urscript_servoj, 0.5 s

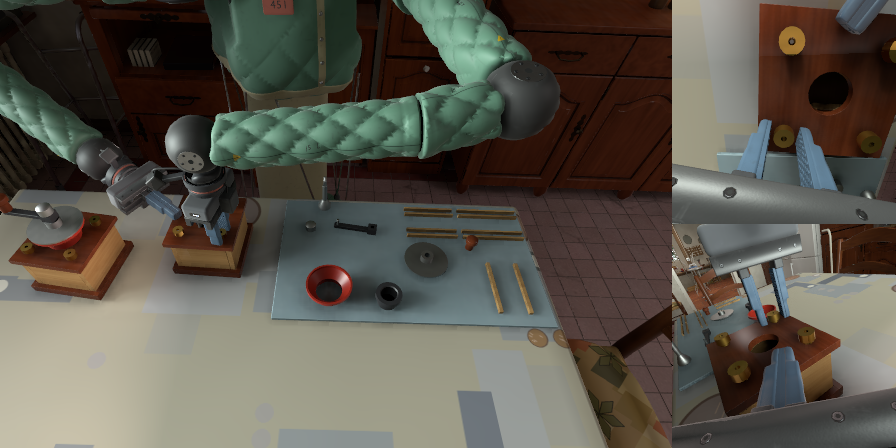R joints 100 100 -145 140 77 17 -24, 464 -331 111, 73 66 -19, 67 -74 0, 0. L joints 85 5 -97 107 83 -84 166, 541 -244 115, 0 0 -100, -89 46 0, 28. Torso joints 645. Base. Camera 1078 -175 716, -63 19 -75, 26 97 3
servoj([1.7417, 1.7511, -2.5270, 2.4366, 1.3462, 0.2885, -0.4172]) # right
rq_move(255) # right
servoj([1.4831, 0.0874, -1.6982, 1.8682, 1.4412, -1.4610, 2.8901]) # left
rq_move(191) # left
set_torso([0.645])
set_base([0.000, 0.000, 0.0000])

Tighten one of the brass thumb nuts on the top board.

servoj([1.7353, 1.7468, -2.5249, 2.4308, 1.3877, 0.2614, -0.4520]) # right
servoj([1.5173, 0.0837, -1.7307, 1.8714, 1.4604, -1.4231, 2.0851]) # left
rq_move(235) # left
set_base([0.000, 0.000, -0.0001])
